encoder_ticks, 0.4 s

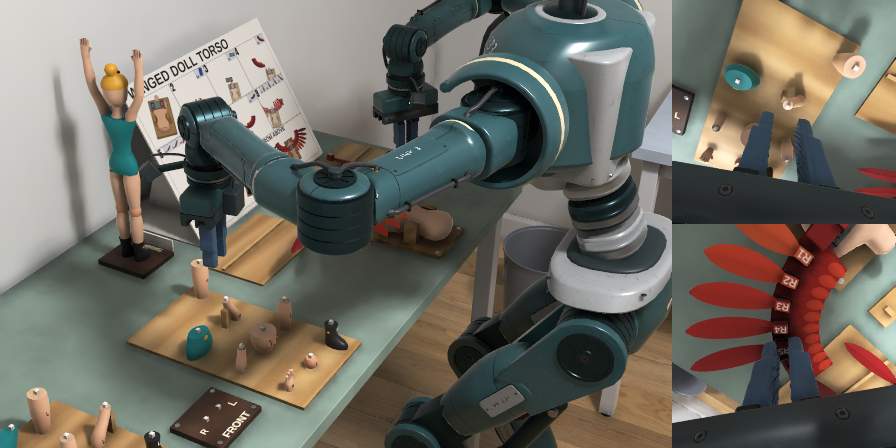R joints 86 43 -96 125 85 -85 -61, 338 -131 91, -5 0 -100, 59 80 -3, 11. L joints 90 80 -91 109 -90 89 -138, 395 399 139, 0 0 -100, 21 -98 0, 22. Torso joints 315. Base. Camera -351 1396 909, 41 -76 -50, -88 -48 1
3022,2532,958,3468,3015,1079,1355,11,3076,2956,1012,3293,1023,3063,476,22,315,0,0,2048

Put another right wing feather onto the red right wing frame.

3025,2531,962,3467,3022,1075,1355,5,3078,2956,1013,3293,1024,3064,476,22,314,0,0,2048
